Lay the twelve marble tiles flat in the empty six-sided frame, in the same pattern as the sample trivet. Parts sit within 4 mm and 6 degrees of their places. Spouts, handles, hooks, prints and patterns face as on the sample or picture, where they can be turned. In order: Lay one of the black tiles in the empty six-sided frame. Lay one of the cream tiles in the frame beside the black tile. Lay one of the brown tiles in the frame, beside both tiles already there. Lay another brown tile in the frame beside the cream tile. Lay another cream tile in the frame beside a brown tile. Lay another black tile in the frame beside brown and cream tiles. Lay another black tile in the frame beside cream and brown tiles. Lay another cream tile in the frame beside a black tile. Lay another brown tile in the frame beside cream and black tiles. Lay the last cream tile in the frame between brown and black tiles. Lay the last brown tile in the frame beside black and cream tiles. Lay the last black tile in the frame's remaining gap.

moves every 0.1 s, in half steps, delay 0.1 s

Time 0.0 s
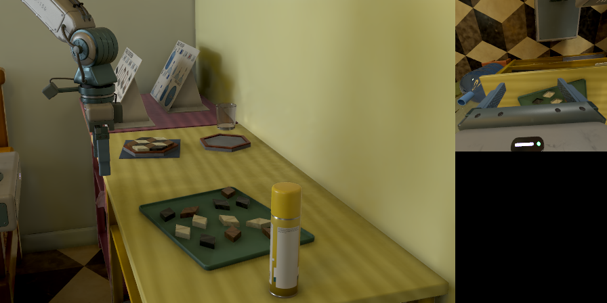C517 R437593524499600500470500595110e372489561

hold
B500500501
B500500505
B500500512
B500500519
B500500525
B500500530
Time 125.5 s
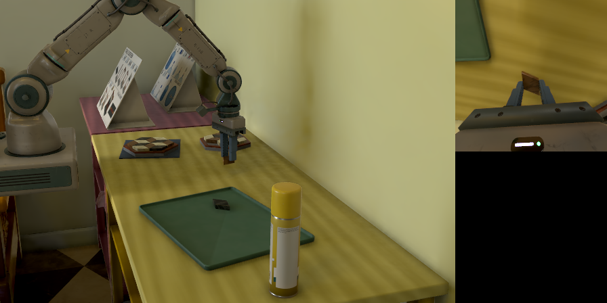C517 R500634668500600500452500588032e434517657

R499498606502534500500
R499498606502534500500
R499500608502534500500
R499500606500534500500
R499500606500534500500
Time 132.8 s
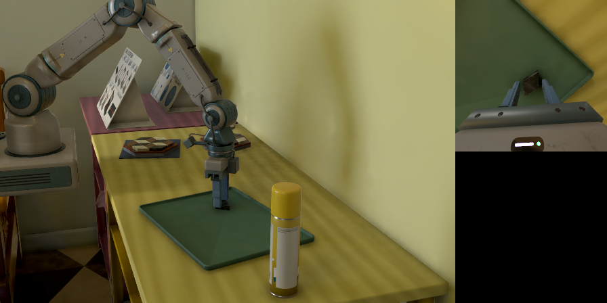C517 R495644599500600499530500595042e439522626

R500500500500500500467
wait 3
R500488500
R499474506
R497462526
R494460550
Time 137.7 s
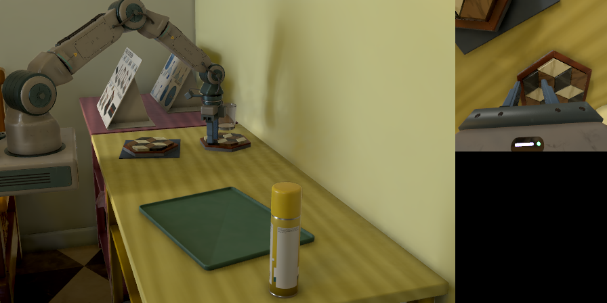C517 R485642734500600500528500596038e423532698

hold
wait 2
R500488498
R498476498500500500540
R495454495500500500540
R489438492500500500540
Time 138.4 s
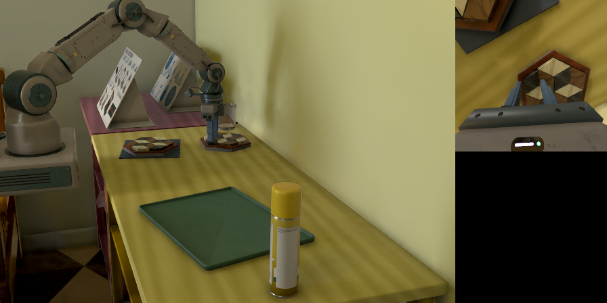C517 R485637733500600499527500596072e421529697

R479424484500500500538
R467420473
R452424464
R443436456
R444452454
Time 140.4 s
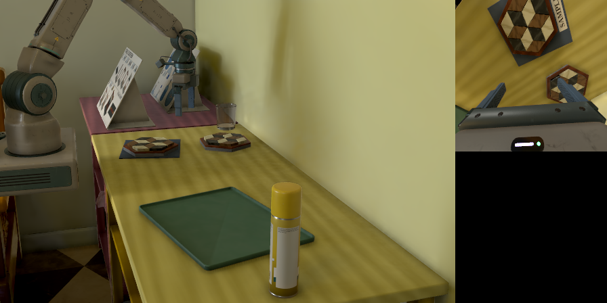C517 R464612717500600500527500596110e401502681

done
